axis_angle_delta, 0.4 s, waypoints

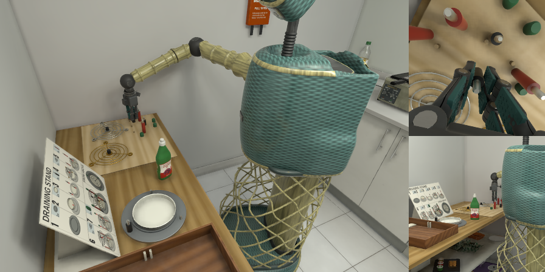R 784 -450 92, 0 0 -100, -67 75 0, 17. Base. Camera 443 948 845, -7 -84 -55, -100 7 2

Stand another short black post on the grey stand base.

position: -1.6 14.3 3.4; rotation: 0.01 0.09 -1.00 5.1; gripper: 0.0
base: 0.0 0.0 0.0
